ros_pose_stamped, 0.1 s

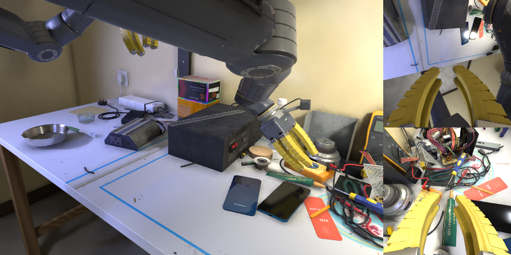R 764 -371 69, 16 -70 -70, -99 -9 -14, 33. L 564 57 344, -14 -46 -88, 21 -88 43, 28. Camera 61 -547 409, 71 60 -36, 65 -76 2
right_pose: {position: {x: 0.7637, y: -0.3711, z: 0.0692}, orientation: {x: 0.662, y: -0.641, z: 0.327, w: 0.209}}
right_gripper: {position: 0.0330}
left_pose: {position: {x: 0.5642, y: 0.0572, z: 0.3436}, orientation: {x: 0.965, y: 0.084, z: -0.095, w: 0.231}}
left_gripper: {position: 0.0282}

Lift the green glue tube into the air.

right_pose: {position: {x: 0.7632, y: -0.3719, z: 0.0672}, orientation: {x: 0.663, y: -0.641, z: 0.326, w: 0.209}}
right_gripper: {position: 0.0313}
left_pose: {position: {x: 0.5644, y: 0.0572, z: 0.3435}, orientation: {x: 0.965, y: 0.085, z: -0.095, w: 0.231}}
left_gripper: {position: 0.0264}
